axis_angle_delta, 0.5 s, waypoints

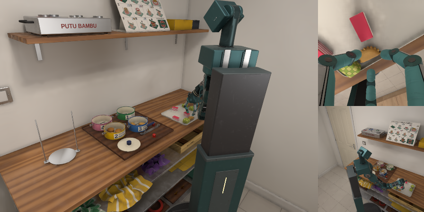R 531 -86 64, 0 0 -100, -49 -87 0, 42, tips 0 -30 153, 26 15 153, -25 15 152. Base. Camera -792 465 760, 89 -19 -42, -19 -98 4

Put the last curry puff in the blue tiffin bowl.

position: 0.2 0.0 -4.0; rotation: 0.00 0.02 -1.00 0.8; thumb: 0.0 0.1 0.0; index: 0.0 0.0 0.0; middle: 0.0 0.0 0.0
base: 0.0 0.0 0.0
